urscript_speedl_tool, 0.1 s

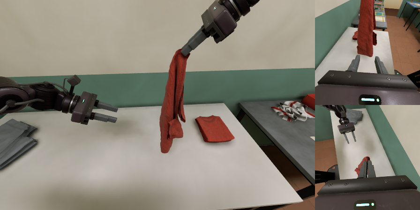R 84 97 376, -62 75 23, 16 -17 97, 2. L -166 314 328, 84 51 17, 18 3 -98, 45. Base. Head 3 39. Camera 659, 0 63 77, 100 0 0

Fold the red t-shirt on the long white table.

speedl(in_tool([0.004, 0.038, 0.003, -0.25, -0.05, 0.33]), a=5) # right
rq_move(254) # right
speedl(in_tool([0.000, 0.013, 0.053, 0.26, 0.10, -0.10]), a=5) # left
rq_move(150) # left
set_base([0.000, 0.000, 0.00])
set_head([0.00, 0.00])
